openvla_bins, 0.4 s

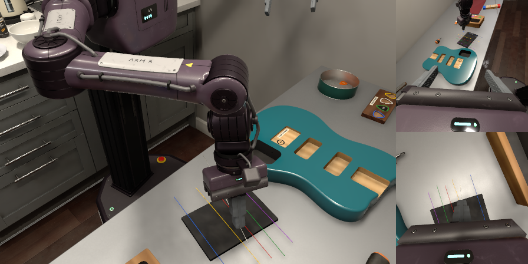R 79 173 629, 11 92 37, -95 22 -24, 0. L 247 -334 866, -19 96 -21, -89 -8 45, 110. Camera 622, -1 -77 -64

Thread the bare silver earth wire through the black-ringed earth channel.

152 99 156 141 162 131 1 128 128 128 128 128 128 255
